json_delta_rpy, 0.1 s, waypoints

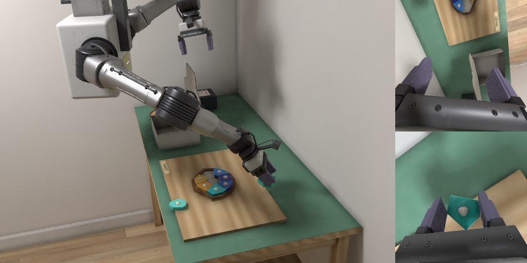R 609 -298 83, 61 -10 -79, -15 -99 1, 56. L 369 10 456, 13 -24 -96, -96 20 -18, 94. Base. Camera 437 -1509 877, -5 89 -45, 100 3 -5

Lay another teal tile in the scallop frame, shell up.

{"right": {"position": {"x": -20.3, "y": 9.4, "z": 10.0}, "rotation": {"roll": 0.6, "pitch": -0.2, "yaw": -0.4}, "grip": 0.51}, "left": {"position": {"x": -0.7, "y": 0.0, "z": -0.7}}, "base": {"forward": -0.1, "left": -0.1, "turn_left": 0.0}}
